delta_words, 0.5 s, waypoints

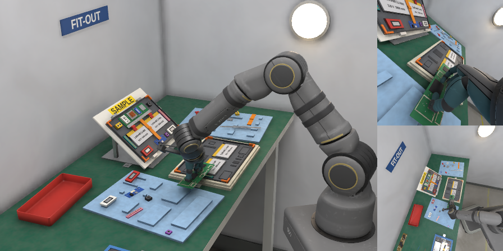R -7 723 1236, -14 99 7, 47 0 89, 17, tips 14 18 91, 14 59 92, 6 37 53. Base. Camera 764, -1 41 91, 100 3 0

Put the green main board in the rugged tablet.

R right 14 away 133 ccw 2 close 15t500504499i501494498m500500501 B500500500
